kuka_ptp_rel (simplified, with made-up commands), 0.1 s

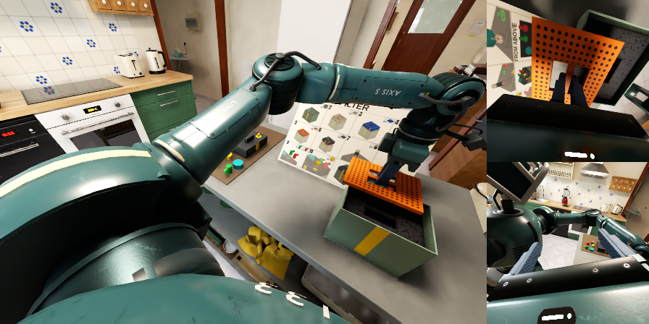R joints 58 29 -6 107 135 -88 137, 332 -126 423, -36 93 -7, 86 36 36, 110. L joints 107 10 -105 63 -70 87 -29, 552 44 159, 0 0 -100, -98 -18 0, 11. Torso joints 356. Base. Head 48 39. Camera 87 64 455, 52 58 -63, 74 -67 0

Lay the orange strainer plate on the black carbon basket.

R: PTP_REL {A1 -0.07, A2 0.03, A3 0.06, A4 0.07, A5 0.03, A6 0.00, A7 0.00}
L: PTP_REL {A1 1.21, A2 -0.04, A3 -1.61, A4 1.81, A5 1.54, A6 -1.26, A7 1.14}
L: GRIP(0.0)
